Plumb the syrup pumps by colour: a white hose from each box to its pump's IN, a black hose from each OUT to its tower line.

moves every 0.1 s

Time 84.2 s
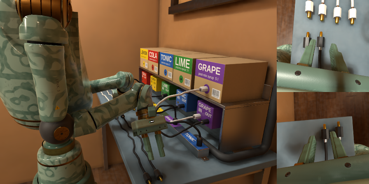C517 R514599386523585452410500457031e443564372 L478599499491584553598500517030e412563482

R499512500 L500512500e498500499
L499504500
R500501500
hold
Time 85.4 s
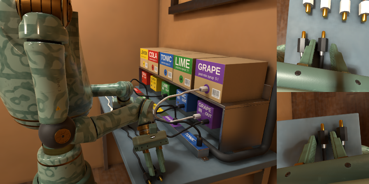C517 R515612383522585452409500458031e445563365 L476612502490585552598501518030e410563483

R500507499 L500507501
L500503500
hold
hold
R500500500500500500469 L500499500500500500469
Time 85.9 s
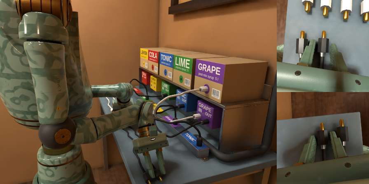C517 R515613383522585452410500457031e446563365 L476614502490585552598500518030e410563483

hold
L500500500
hold
R500497500 L500497499
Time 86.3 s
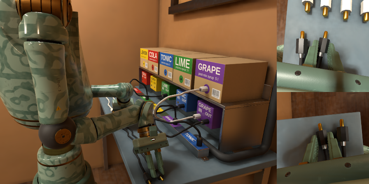C517 R515613383522585452410500457020e446563365 L476614502490585552598500518020e410563483

R500489501500499500500 L500489498500501500500
R499479504500497500500 L501479498500503499500
R500468509500495500500e496501508 L503468500500505500500e499500497
R502463514500495500500e499502515 L504463505500505500500e503500500
